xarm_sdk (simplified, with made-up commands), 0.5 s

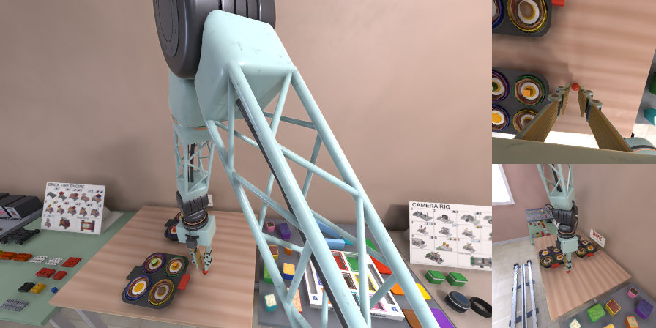R 494 455 911, 0 1 -100, -4 -100 -1, 24. Base. Camera 72 221 1597, 89 11 -44, 12 -99 0
arm.set_servo_cartesian([493.6, 455.4, 911.1, -179.5, 0.0, -2.0])
arm.set_gripper_position(116)
base.move(0.0, 0.0, 0.0)

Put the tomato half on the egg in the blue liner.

arm.set_servo_cartesian([494.1, 450.6, 907.1, -180.0, -0.1, -2.0])
base.move(0.0, 0.1, 0.0)
